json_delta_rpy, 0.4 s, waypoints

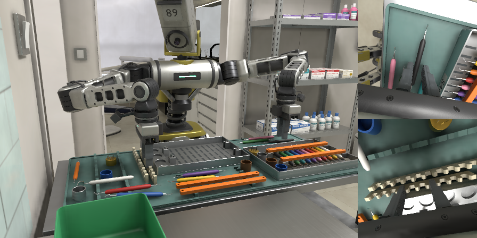R 454 -240 34, -1 0 -100, -100 0 1, 47. L 378 285 38, 0 0 -100, 100 0 0, 18. Base. Camera 1213 -380 370, -92 29 -27, 30 95 0

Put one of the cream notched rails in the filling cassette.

{"right": {"position": {"x": -3.6, "y": 11.2, "z": 47.6}, "rotation": {"roll": -0.3, "pitch": 0.5, "yaw": -4.5}, "grip": 0.34}, "left": {"position": {"x": -0.1, "y": 0.0, "z": 0.0}, "rotation": {"roll": 0.0, "pitch": -0.1, "yaw": -0.1}}}
